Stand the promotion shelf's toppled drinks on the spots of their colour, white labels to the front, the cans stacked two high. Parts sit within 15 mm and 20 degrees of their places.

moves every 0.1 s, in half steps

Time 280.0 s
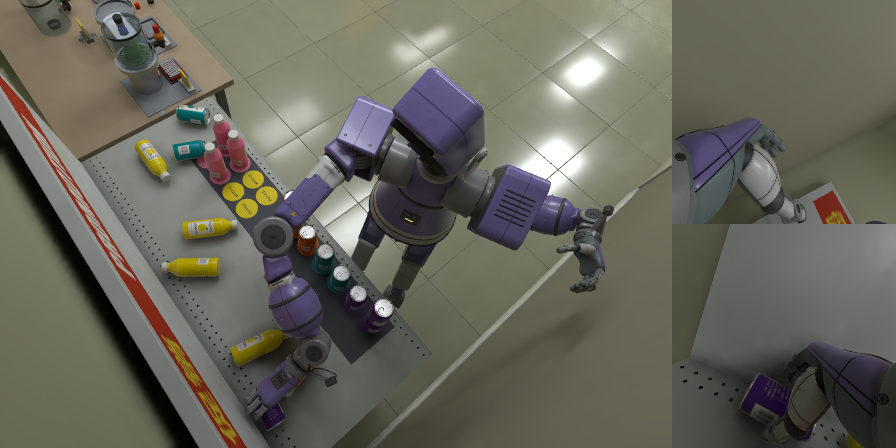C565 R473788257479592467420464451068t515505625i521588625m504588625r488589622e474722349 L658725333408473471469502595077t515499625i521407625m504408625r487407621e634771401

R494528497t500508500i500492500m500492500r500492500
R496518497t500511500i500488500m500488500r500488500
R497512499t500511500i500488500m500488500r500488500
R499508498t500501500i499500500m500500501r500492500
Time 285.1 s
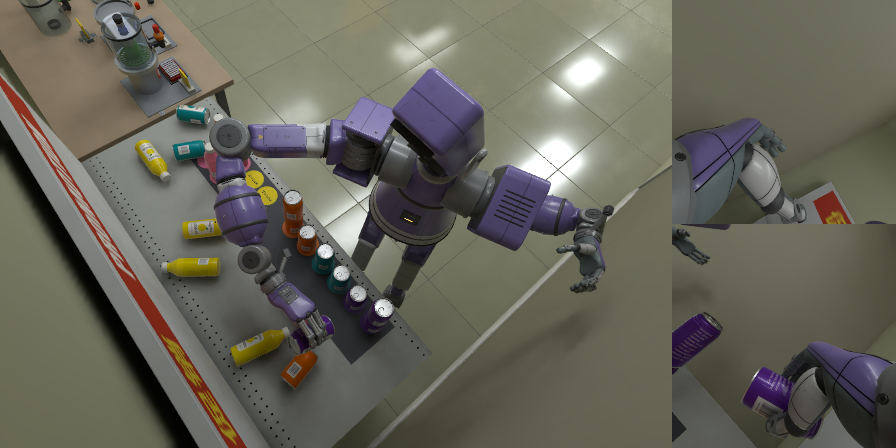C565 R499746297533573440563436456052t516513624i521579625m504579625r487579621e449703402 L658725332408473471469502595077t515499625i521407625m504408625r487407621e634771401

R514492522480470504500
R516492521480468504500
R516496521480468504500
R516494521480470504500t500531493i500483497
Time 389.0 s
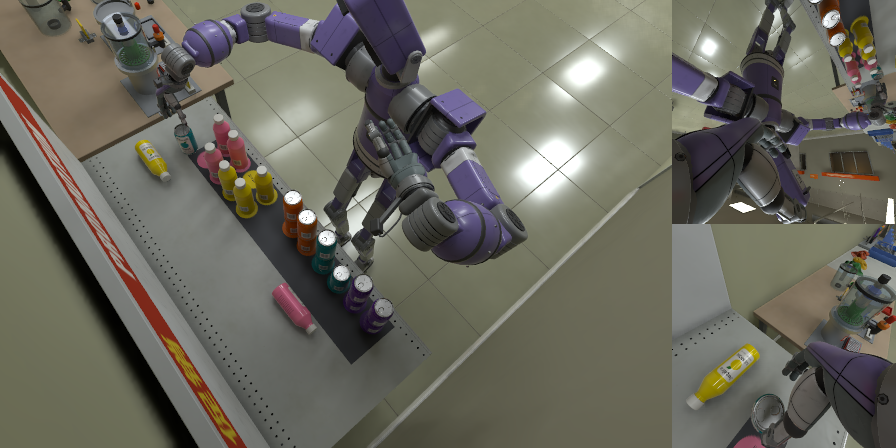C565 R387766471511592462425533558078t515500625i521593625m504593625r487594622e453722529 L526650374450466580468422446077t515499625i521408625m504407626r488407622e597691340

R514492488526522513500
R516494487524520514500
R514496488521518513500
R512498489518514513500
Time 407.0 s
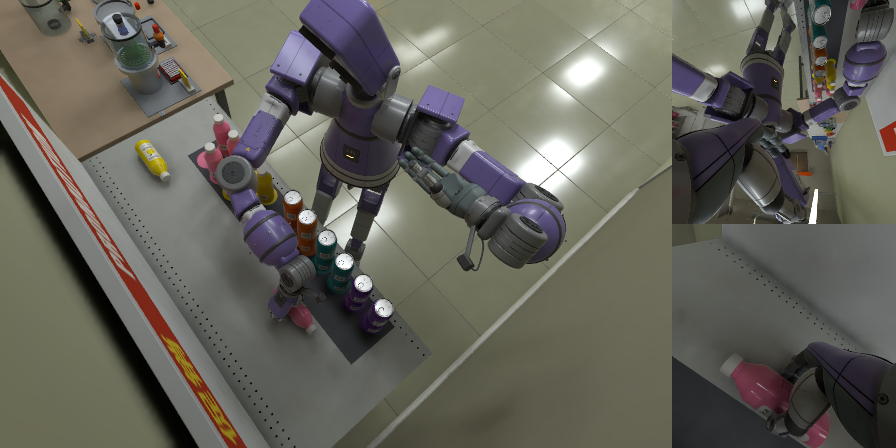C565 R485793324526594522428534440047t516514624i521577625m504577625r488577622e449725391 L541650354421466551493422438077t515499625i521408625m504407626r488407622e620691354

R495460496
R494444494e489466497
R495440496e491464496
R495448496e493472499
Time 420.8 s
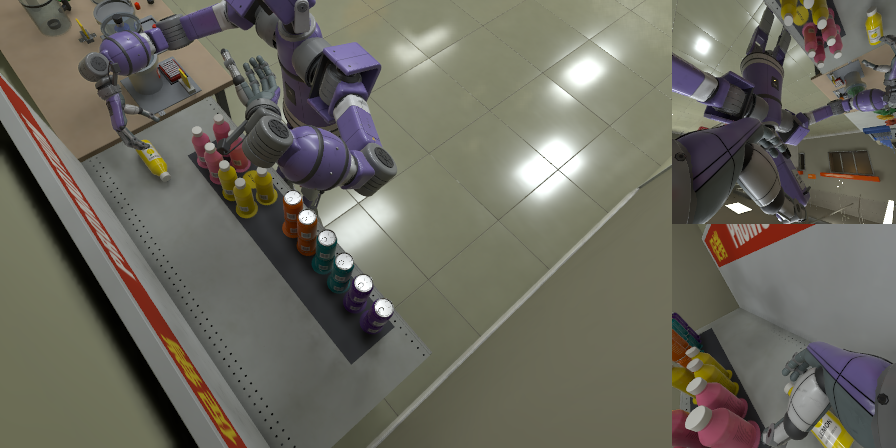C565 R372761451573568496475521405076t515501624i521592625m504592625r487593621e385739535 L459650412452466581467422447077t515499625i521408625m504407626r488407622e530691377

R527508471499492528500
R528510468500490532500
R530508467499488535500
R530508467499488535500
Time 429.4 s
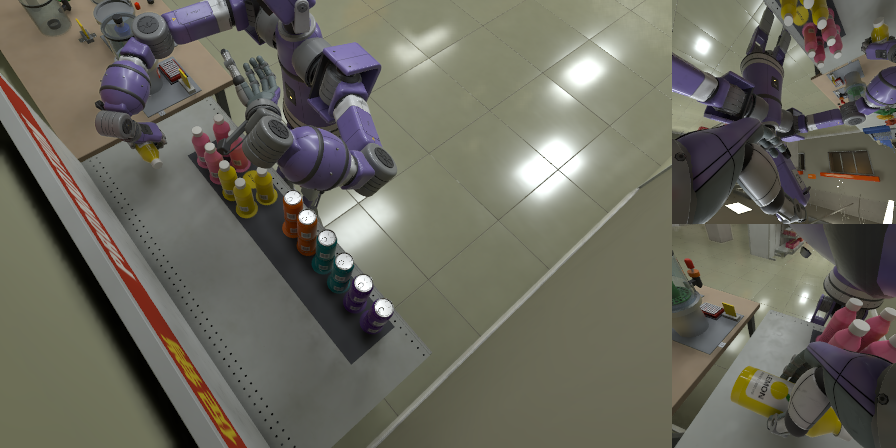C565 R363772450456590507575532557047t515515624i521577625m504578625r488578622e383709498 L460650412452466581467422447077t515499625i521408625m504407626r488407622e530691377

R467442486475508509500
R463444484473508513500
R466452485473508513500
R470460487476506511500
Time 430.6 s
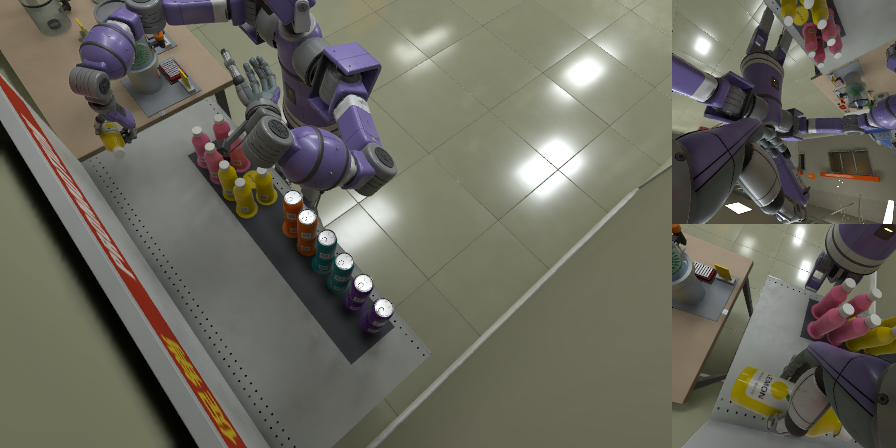C565 R348752443441579482572561533047t515515624i521577625m504578625r488578622e380700509 L460650412452466581467422447077t515499625i521408625m504407626r488407622e530691377

hold
R501498502 B500500499
B496504492
B489510478
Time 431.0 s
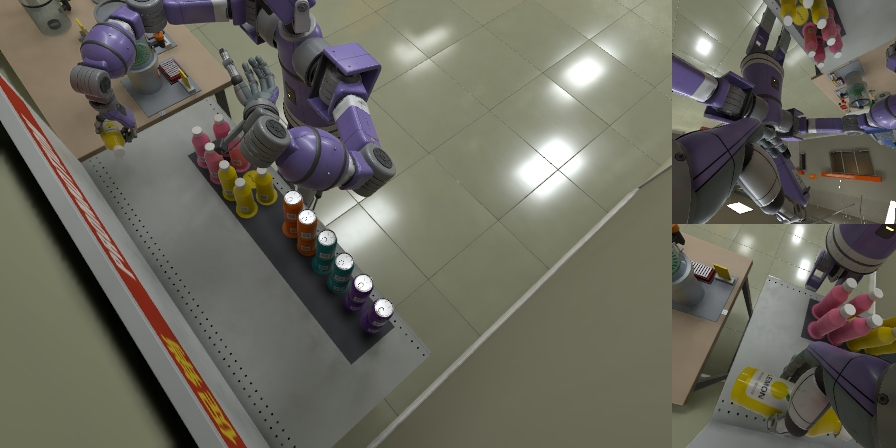C565 R348753444441579482572561531047t515515624i521577625m504578625r488578622e381700511 L459650412453466581466422447077t515499625i521408625m504407626r488407622e530691377

Rt502530493i499485498r500496499 B481517462
B474523448
B470528438
B468530434
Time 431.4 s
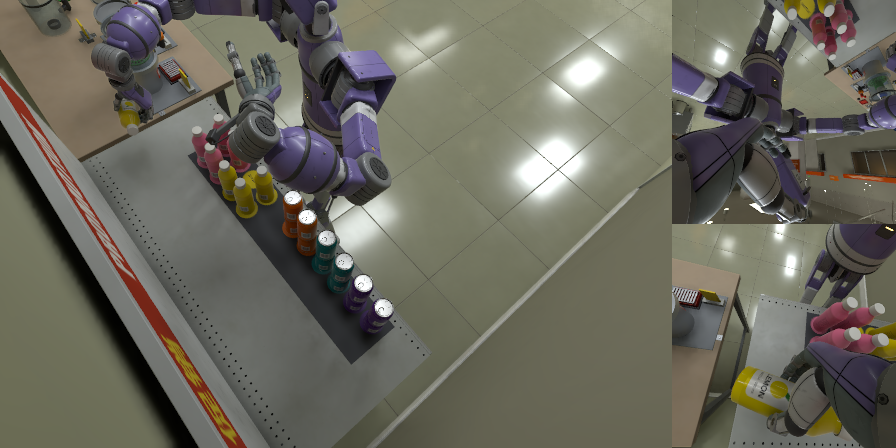C565 R359752468439579493577561518047t516515624i521578626m504578625r487578622e398700525 L463650417468466588458422454077t515499625i521408625m504407626r488407622e526691370

R501498497 B467532431
B468531432
B470529436
B473525444
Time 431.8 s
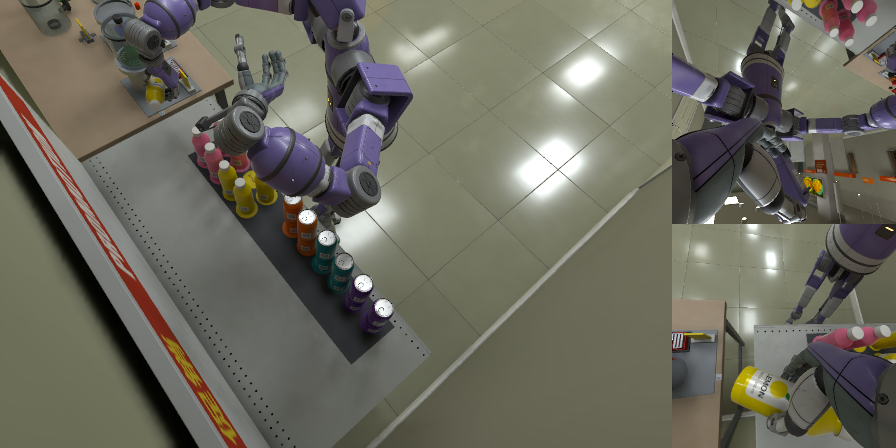C565 R376752491438579505579562503047t516515624i521578626m504578625r487578622e426700540 L467650421486466593449422463077t515499625i521408625m504407626r488407622e520691363

B479519457
B486513471
B494506487
hold
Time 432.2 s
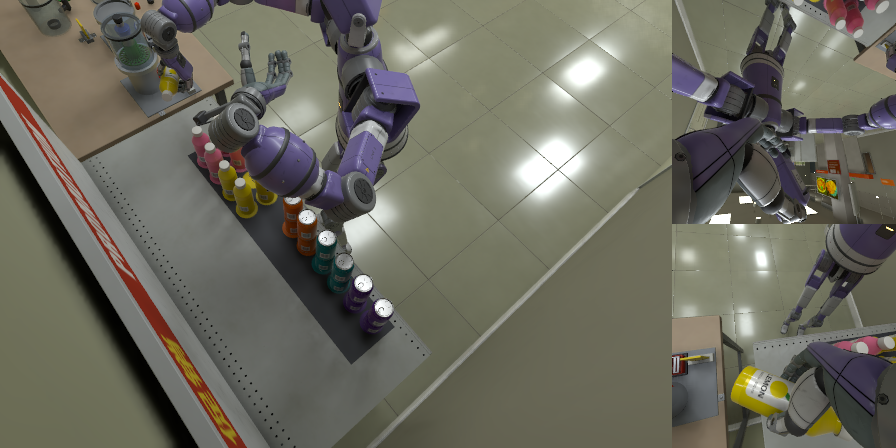C565 R383752498439579510579562497047t516515624i521578626m504578625r487578622e440700545 L469650421493465594447422467077t515499625i521408625m504407626r488407622e516691359

hold
hold
hold
hold
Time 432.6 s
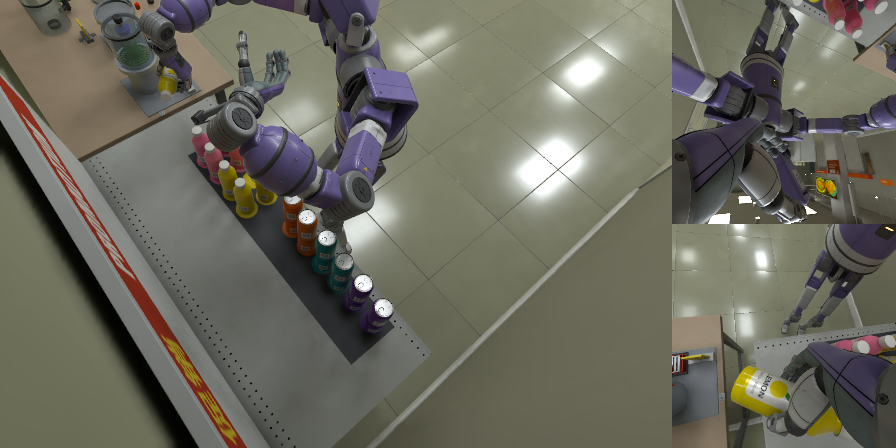C565 R383752499439579510579561497047t516515624i521578626m504578625r487578622e440700545 L469650422493466594447422467077t515499625i521408625m504407626r488407622e516691359

hold
hold
R515486494493500504500
R531472485485500506500
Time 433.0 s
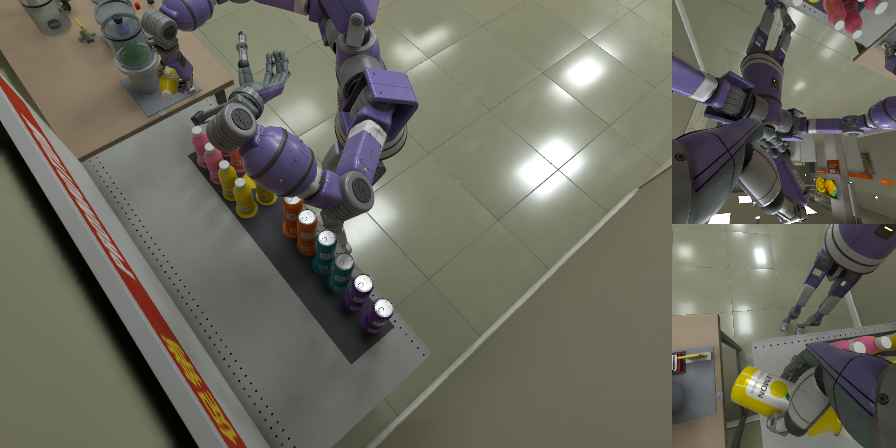C565 R385750497438578507578563495047t516515624i521578626m504578625r487578622e440700546 L468650422493466594447422467077t515499625i521408625m504407626r488407622e516691359

R544464476479500507500
R552464466473502508500
R558464461468504509500
R557468459465504508500
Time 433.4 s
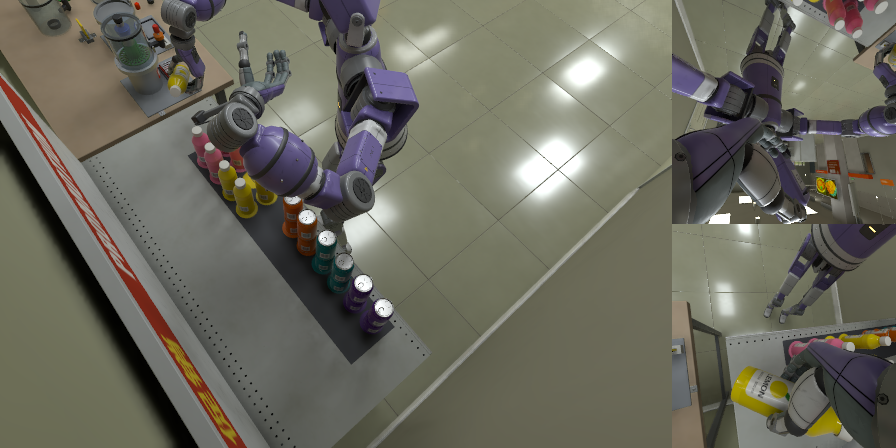C565 R396743489432573492573565480047t516515624i521578626m504578625r487578622e443699556 L469650422493466594447422467077t515499625i521408625m504407626r488407622e516691359

R557474454462504505500
R558476452461506504500e515508535
R558478452463506503500e515508531
R555482451463506503500e512512525
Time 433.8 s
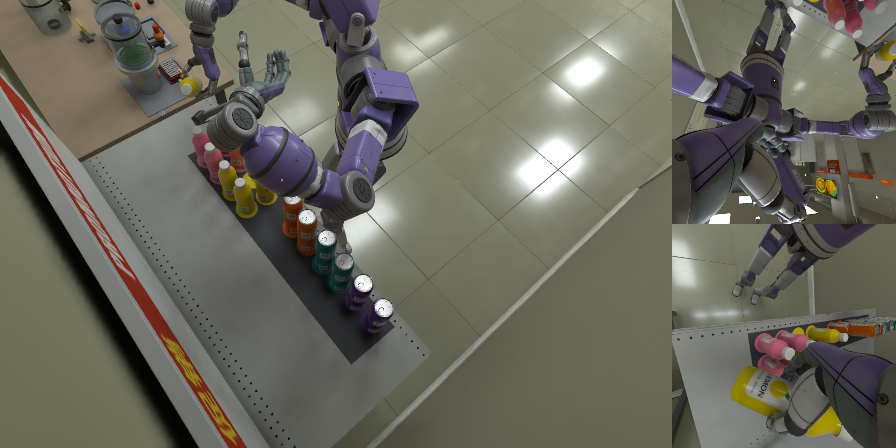C565 R408737478429566476569559459047t516515624i521578626m504578625r487578622e447701564 L469650422493466594447422467077t515499625i521408625m504407626r488407622e516691359

R555486451463506503500
R556488448463506503500
R558490447462506501500
R559494446462506498500
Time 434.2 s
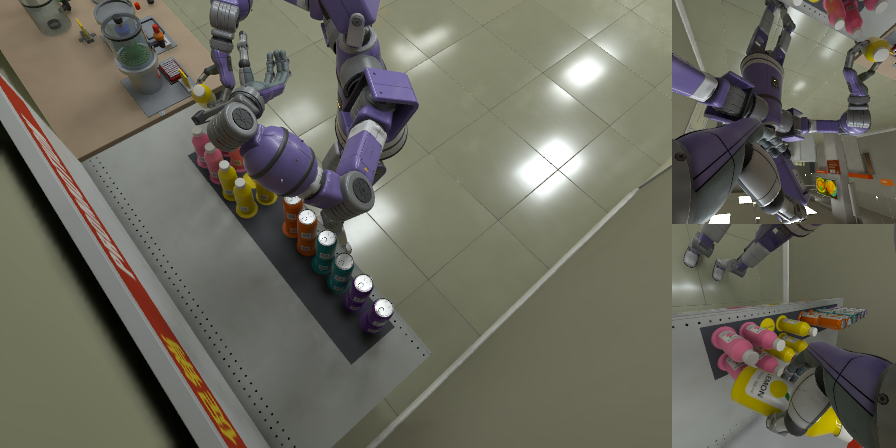C565 R420735466426556462565546440047t517516624i521578626m504578625r487578622e449705567 L469650422493466594447422467077t515499625i521408625m504407626r488407622e516691359

R558496445462506498500
R558500445465504499500t499529493
R560506444466504496500
R558510445466504496500
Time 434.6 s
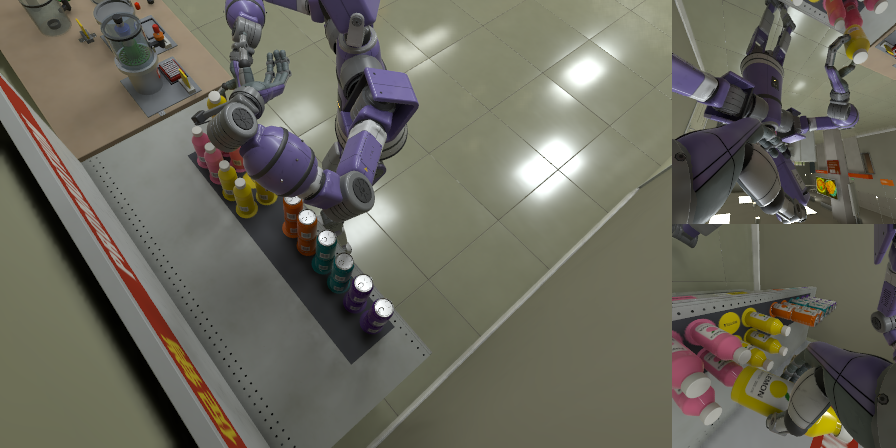C565 R433735453425546452563527427047t516515624i521578626m504578625r487578622e448713565 L469650422493466594447422467077t515499625i521408625m504407626r488407622e516691359

R558516447469502497500
R556524448472502495500
R549534452476502495500
R547544458479500496500
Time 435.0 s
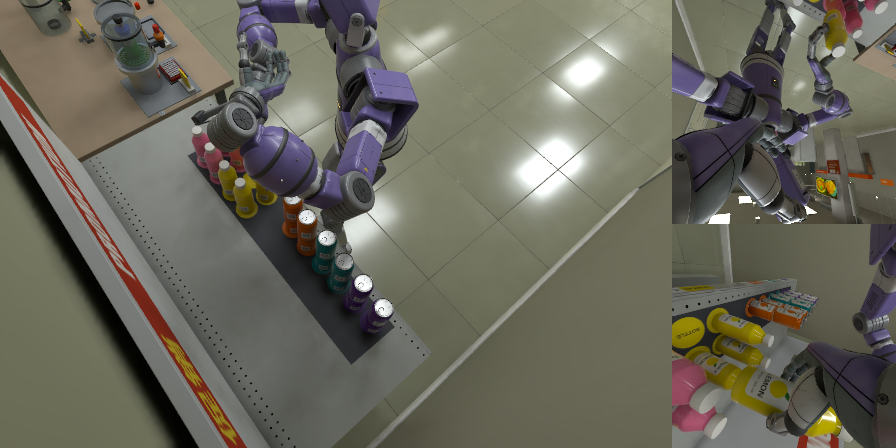C565 R444742441426538445563509423047t516515624i521578626m504578625r487578622e448730557 L468650422493466594447422467077t515499625i521408625m504407626r488407622e516691359

R537552468485500497500
R525560479489498497500
R512564489495498498500
R505564497
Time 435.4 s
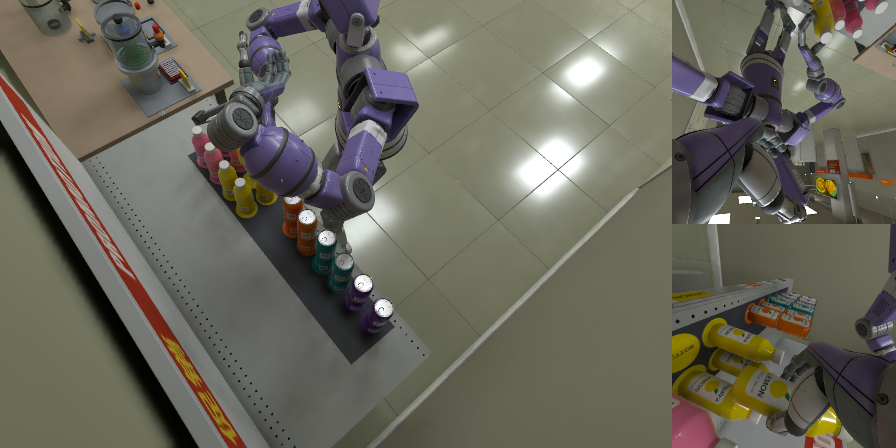C565 R449753437427536442563503423047t516515624i521578626m504578625r487578621e455746554 L469650422493466594447422467077t515499625i521408625m504407626r488407622e516691359

R502560499
R501560502
R501554502t498529493i500484497
R501550502
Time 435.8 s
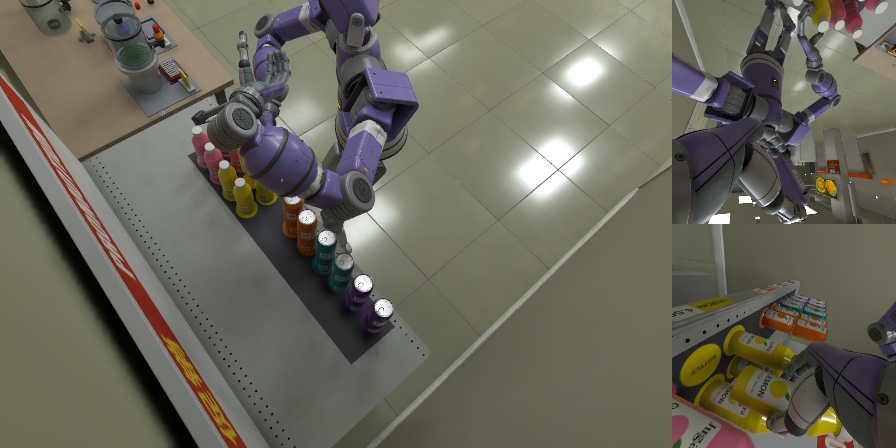C565 R449768437427536442563503423047t516515624i521578626m504578625r487578621e460752556 L469650422493466594447422467077t515499625i521408625m504407626r488407622e516691359

R500546500
R500542500
R502538499
R500532500
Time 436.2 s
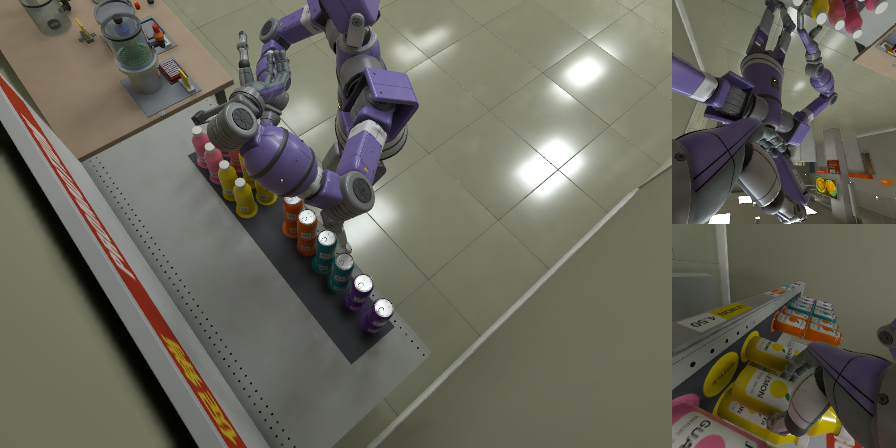C565 R449777437427536442563503423047t516515624i521577626m504578625r487578621e464757557 L469650422493466594447422467077t515499625i521408625m504407626r488407622e516691359

R500528500
R501526502
R501522502
R500518500
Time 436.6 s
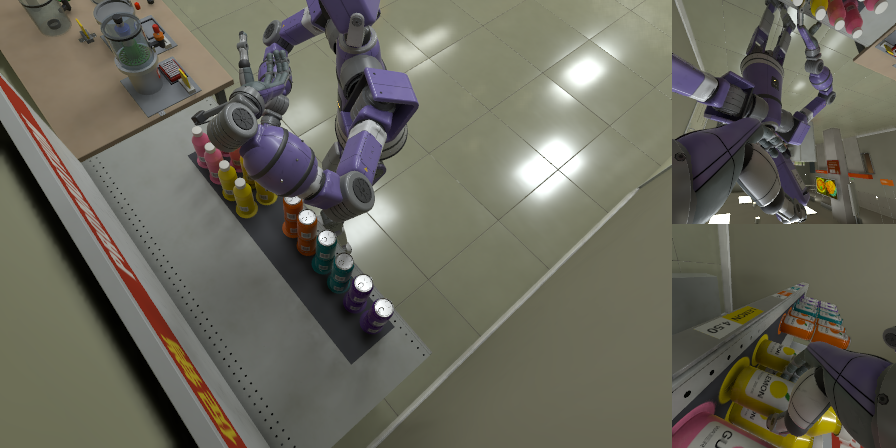C565 R449783437427536442563503423047t516515624i521577626m504578625r487578621e467759557 L469650422493466594447422467077t515499625i521408625m504407626r488407622e516691359

R500514500
R500508500
R500504500
hold
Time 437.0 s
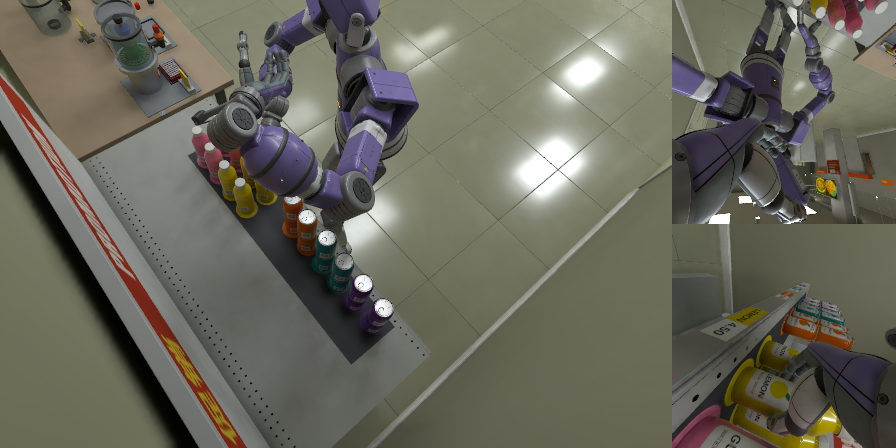C565 R449784437427535442563503423047t515515624i521577626m504578625r487578621e468760557 L469650422493466594447422467077t515499625i521408625m504407626r488407622e516691359

hold
Rt499515498i500492499m500495499r500498500
R500502500500498500500t501500500i500500501m500499500r500499500
Rt500499500i500501500m500501500r500501500
Rt500499500i500502500m500502500r500502500
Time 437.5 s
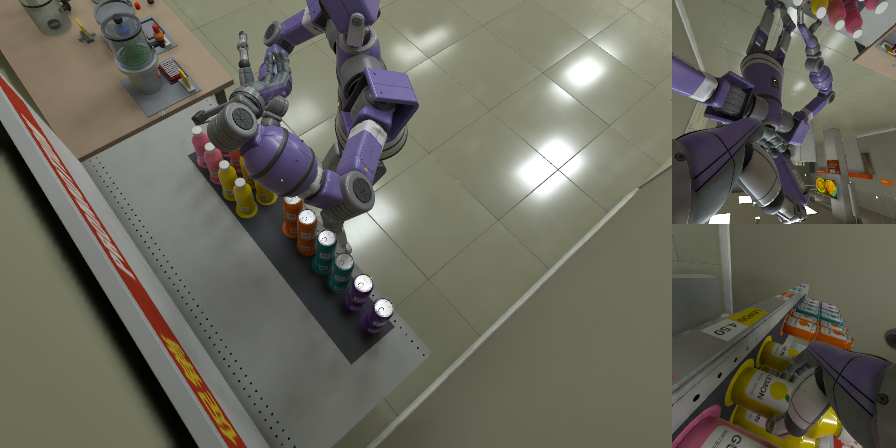C565 R449784437427535441564503423051t516512624i521578626m504579625r487578622e468759557 L469650422493466594447422467077t515499625i521408625m504407626r488407622e516691359

R500500500i500502500m500503500r500503500
R501498502t500499500i500503500m500503500r500504500
R508494507t500493500i500508500m500508500r500508500
R517490514500502500500t500497500i500503500m500503500r500503500
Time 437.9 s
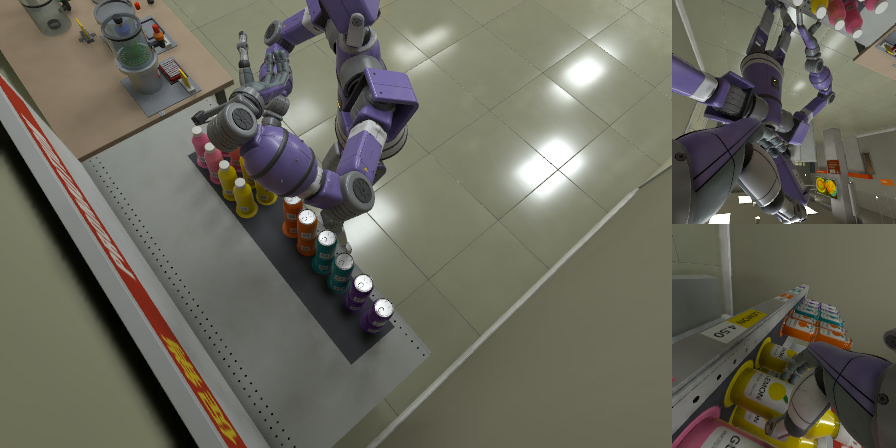C565 R450784438427536441564503423062t515508625i521585626m504585625r487585622e468759558 L468650422493466594447422467077t515499625i521408625m504407626r488407622e516691359

R530480525t500494500i500507500m500507500r500507500
R538466531t500493500i500508500m500508500r500508500
R523438524m500507500
R500412512
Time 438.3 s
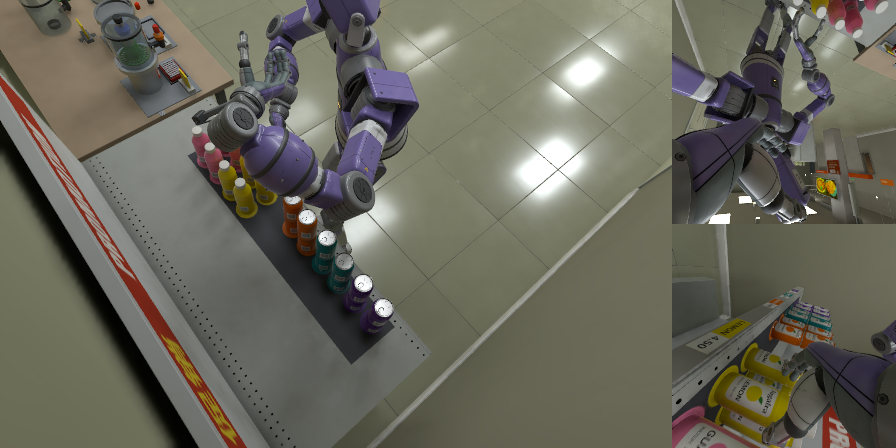C565 R456773443427535442563503423076t515501625i522593626m504593625r487593622e469758563 L469650422493466594447422467077t515499625i521408625m504407626r488407622e516691359

R479402496
R467400486
R461398483
R458398482
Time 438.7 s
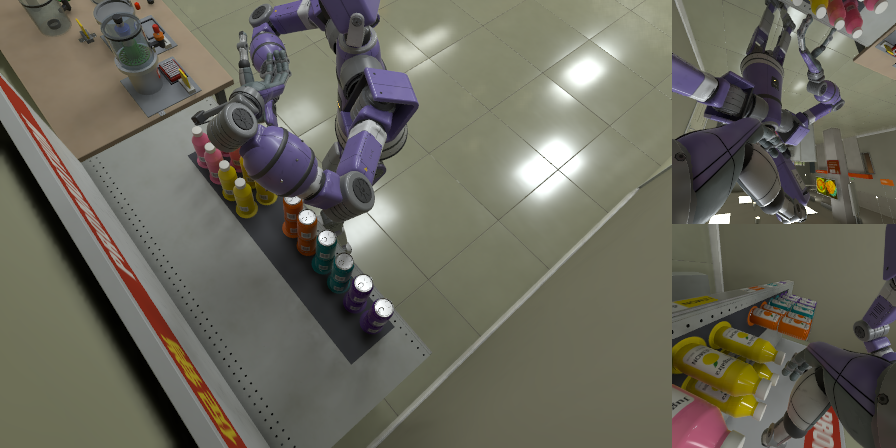C565 R448751441427536442563503423078t515500625i522593626m504593625r487593622e457746559 L469650422493466594447422467077t515499625i521408625m504407626r488407622e516691359

R457402480
R456404479
R459412479
R460418481
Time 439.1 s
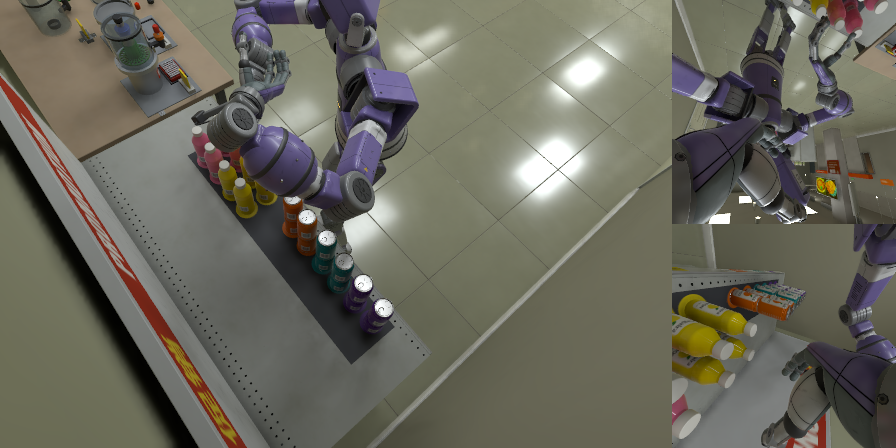C565 R439731436427536442563503423078t515500625i522593626m504593625r487593622e446729554 L469650422493466594447422467077t515499625i521408625m504407626r488407622e516691359

R466428485
R472436486
R478454489e490456490
R483464491
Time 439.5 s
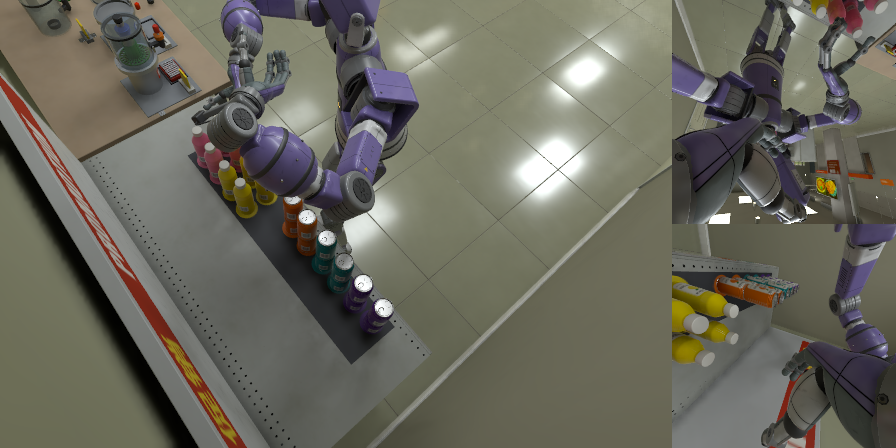C565 R433718434427536442563503423078t515500625i522593626m504593625r487593622e442718550 L469650422493466594447422467077t515499625i521408625m504407626r488407622e516691359

R490480494
hold
R498500501
hold
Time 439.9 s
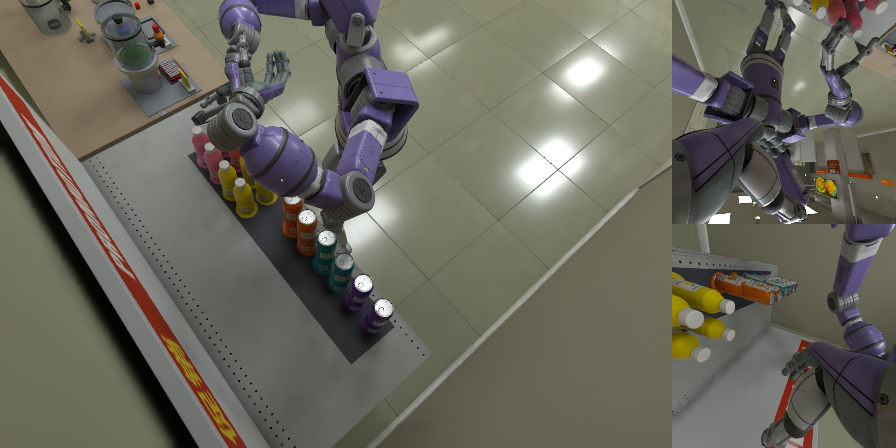C565 R432717433427536442563503423078t515500625i522593626m504593625r487593622e442715550 L468650422493466594447422467077t515499625i521408625m504407626r488407622e516691359

hold
hold
hold
hold
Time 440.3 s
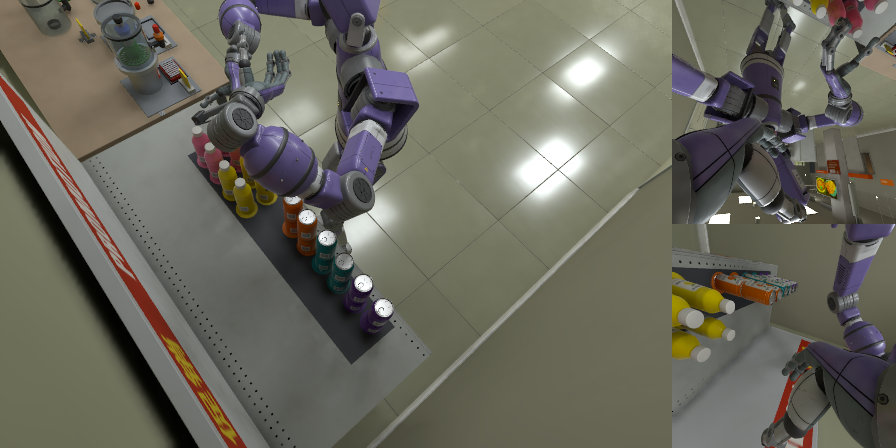C565 R432717433427536442563503423078t515500625i522593626m504593625r487593622e442715550 L469650422493466594447422467077t515499625i521408625m504407626r488407622e516691359

hold
hold
hold
hold
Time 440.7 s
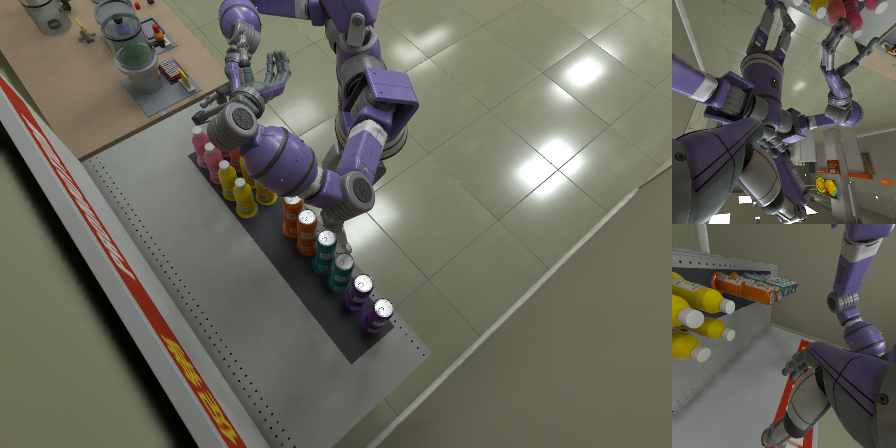C565 R432717433427536442563503423078t515500625i522593626m504593625r487593622e442715550 L469650422493466594447422467077t515499625i521408625m504407626r488407622e516691359

done
